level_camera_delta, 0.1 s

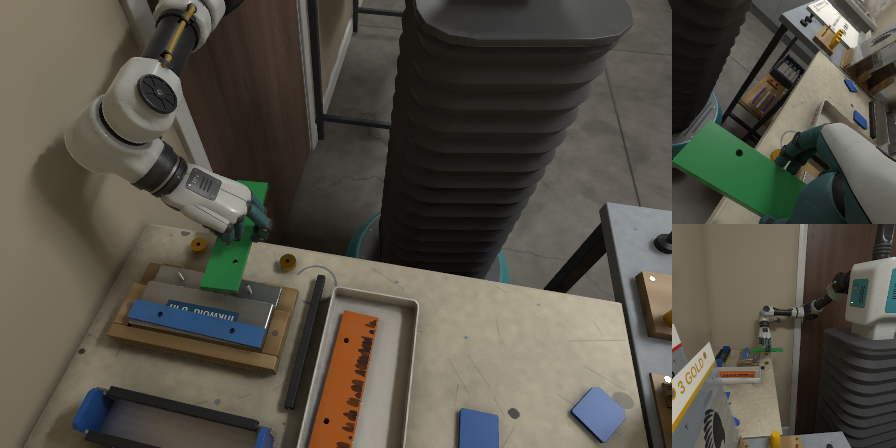R -162 533 361, 0 100 0, 99 0 -14, 48, tips 15 15 124, 24 77 125, 7 78 124, -10 42 56, -22 42 51. Base. Camera 610, -2 82 57, 100 2 0

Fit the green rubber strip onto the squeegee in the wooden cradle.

R500500489500518500486t504522496i498486498m500492498r500501500l500500500 B500500500
